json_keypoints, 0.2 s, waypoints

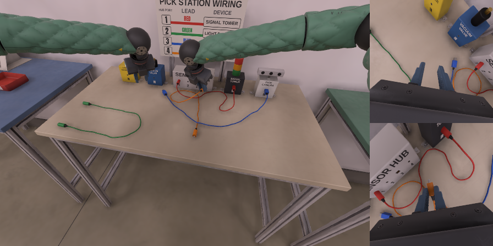R 828 -150 956, 30 -32 -90, -73 -68 1, 15. L 864 129 995, 41 14 -90, 32 -95 1, 32. Camera 148 -8 1383, 72 -6 -69, -9 -100 0
{"right": {"points": [793.1, -111.1, 1064.0, 841.1, -137.9, 956.0, 815.9, -161.5, 956.2]}, "left": {"points": [814.5, 112.6, 1103.0, 872.7, 104.3, 995.2, 855.8, 153.9, 994.9]}}

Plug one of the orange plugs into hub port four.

{"right": {"points": [804.4, -128.7, 1062.5, 852.9, -150.4, 954.4, 841.6, -167.0, 954.5]}, "left": {"points": [811.7, 93.2, 1102.5, 869.1, 80.8, 994.6, 855.7, 131.4, 994.4]}}
